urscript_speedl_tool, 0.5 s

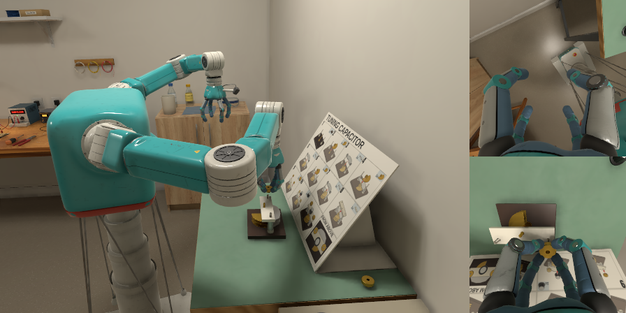R 83 427 787, 0 100 -1, 72 1 69, 20, tips 0 -17 122, 17 0 122, 0 17 122, -17 0 122. L -84 327 1196, 0 100 0, 46 0 -89, 80, tips 0 46 123, 47 0 124, 0 -47 124, -47 0 124. Base. Camera 1376, -1 39 92, 100 3 0

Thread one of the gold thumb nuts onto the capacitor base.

speedl(in_tool([-0.001, -0.001, 0.029, 0.00, 0.00, 0.00]), a=5) # right
rq_move(244) # right
set_thumb([0.000, 0.000, 0.000]) # right
set_index([0.000, 0.000, 0.000]) # right
set_middle([0.000, 0.000, 0.000]) # right
set_ring([0.000, 0.000, 0.000]) # right
speedl(in_tool([0.000, 0.000, 0.000, 0.00, 0.00, 0.00]), a=5) # left
rq_move(93) # left
set_thumb([0.000, 0.000, 0.000]) # left
set_index([0.000, 0.000, 0.000]) # left
set_middle([0.000, 0.000, 0.000]) # left
set_ring([0.000, 0.000, 0.000]) # left
set_base([0.000, 0.000, 0.000])
